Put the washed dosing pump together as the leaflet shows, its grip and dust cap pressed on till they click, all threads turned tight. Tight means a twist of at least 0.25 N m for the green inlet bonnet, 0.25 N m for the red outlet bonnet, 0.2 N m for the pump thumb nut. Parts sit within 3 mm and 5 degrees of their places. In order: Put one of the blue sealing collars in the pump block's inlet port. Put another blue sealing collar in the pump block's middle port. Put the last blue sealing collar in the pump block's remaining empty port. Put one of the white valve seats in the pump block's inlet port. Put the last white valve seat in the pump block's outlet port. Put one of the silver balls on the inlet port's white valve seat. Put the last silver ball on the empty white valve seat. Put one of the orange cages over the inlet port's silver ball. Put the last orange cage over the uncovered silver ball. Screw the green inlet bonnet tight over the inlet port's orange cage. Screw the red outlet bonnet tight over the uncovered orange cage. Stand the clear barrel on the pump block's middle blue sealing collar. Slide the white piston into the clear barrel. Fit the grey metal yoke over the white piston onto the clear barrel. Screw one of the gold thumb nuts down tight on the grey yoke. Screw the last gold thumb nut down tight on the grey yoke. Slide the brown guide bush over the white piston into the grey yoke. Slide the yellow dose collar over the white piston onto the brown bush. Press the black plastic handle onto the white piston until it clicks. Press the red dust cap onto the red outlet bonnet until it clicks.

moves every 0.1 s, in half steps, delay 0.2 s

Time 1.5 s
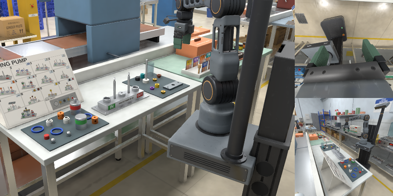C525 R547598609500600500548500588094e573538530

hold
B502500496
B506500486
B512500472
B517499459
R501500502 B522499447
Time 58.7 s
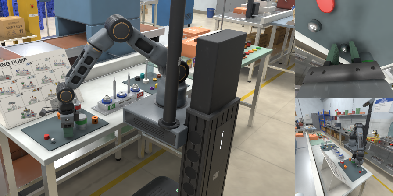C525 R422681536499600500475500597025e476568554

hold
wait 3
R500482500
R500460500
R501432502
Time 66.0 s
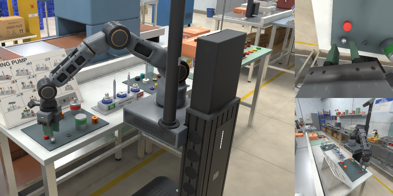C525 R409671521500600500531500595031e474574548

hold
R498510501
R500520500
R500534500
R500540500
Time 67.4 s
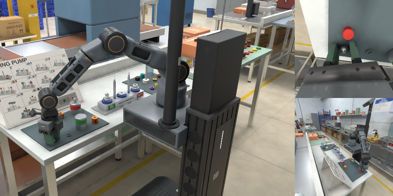C525 R409681522500600500531500595031e471580547

hold
hold
hold
R500500500500500500496
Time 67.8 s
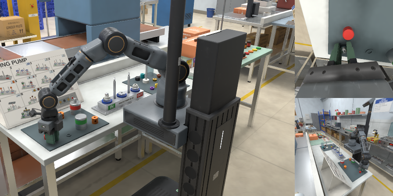C525 R409681522500600500531500595017e471580547

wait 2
R501480502
R504456505
R514424520500494500500
R527402540500488500500
R541392562500480500500
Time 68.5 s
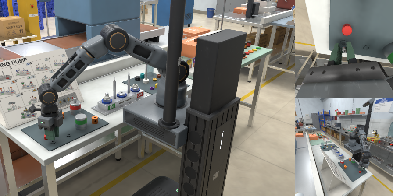C525 R411670524499600500528500596017e474573549

R552398579499476498500
R558404587500476497500
R560406588502476499500
R561406590502478499500
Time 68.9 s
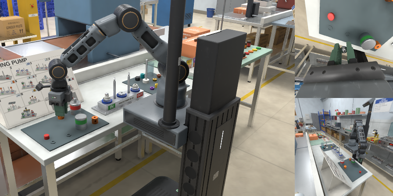C525 R422648541500600499512501599017e488554560

R561408593502478499500
R565428597502478499500
R570450603502480499500
R572474606502482499500
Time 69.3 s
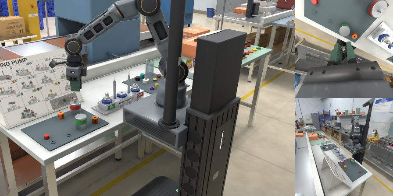C525 R435631561499600499496501600017e508542570

R573490608502482499500
R573498611502486499500
R573500611502490499500
R573502611502492499500
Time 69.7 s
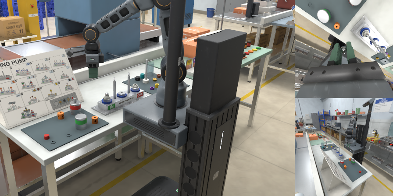C525 R449628582499600500485500599017e523538575

R573502608502494499500
R573500608
R573500611
R573500611
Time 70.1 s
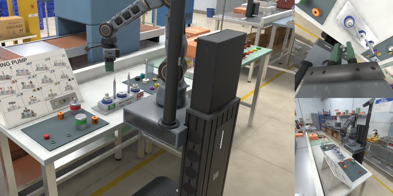C525 R464628605499600499481500598017e532537576

R573500611
R572502609502498499500
R571508608
R562530591503496497500
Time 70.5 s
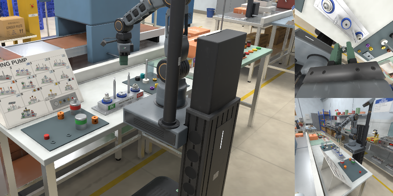C525 R480628629499600499480500598017e532537577

R549554571
R530580545502498499500
R513598523
R505602509
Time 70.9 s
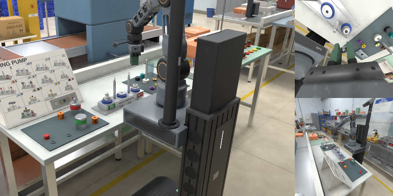C525 R490642644500600500478500598017e527539587

R501596502
R500572500
R500544500
R502520499
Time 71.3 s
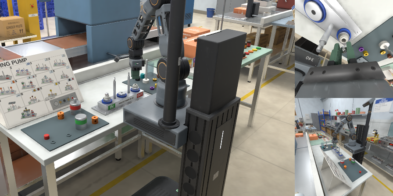C525 R490659645500600500478500598017e519543600

hold
hold
R500500500
hold
hold
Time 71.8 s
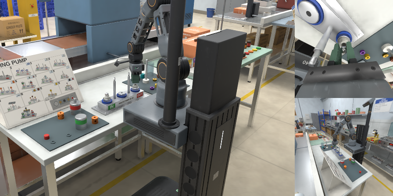C525 R491661645500600500478500598017e517544601

hold
R500504500500498500500
R501508502
R501510502
R500512500
R500512500
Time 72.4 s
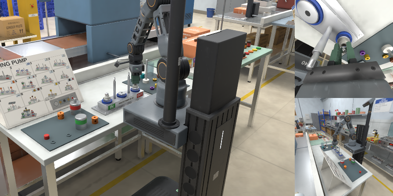C525 R491663645500600500477500597017e517545603

R500512500
R500508500
hold
hold
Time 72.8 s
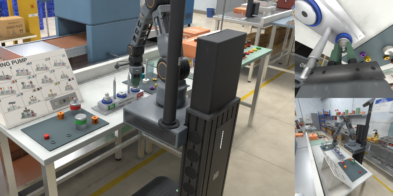C525 R491665645500600500478500597017e516546604

R498502501500500500510
R500502500500500500509
hold
hold
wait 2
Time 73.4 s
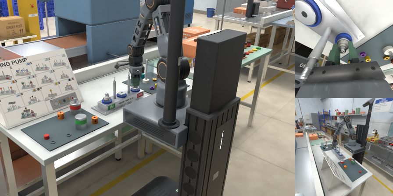C525 R491665645500600500478500597027e516546604

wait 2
R498482501
R498460501
R500428500
R502404499
